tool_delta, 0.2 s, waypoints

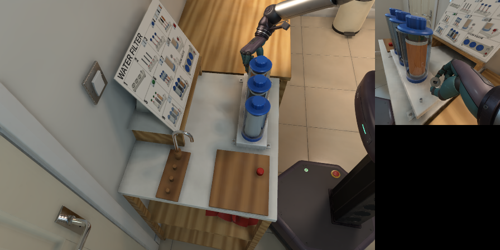R 199 793 805, 3 86 -51, -89 -22 -41, 14, tips 16 26 124, 16 67 125, 7 45 63, -10 43 56, -22 42 51. Base. Camera 868, -8 82 57, 100 9 0

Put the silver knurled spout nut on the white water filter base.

R499504500500500500486t502517495i502483495m500500500r500500500l500500500 B500500500
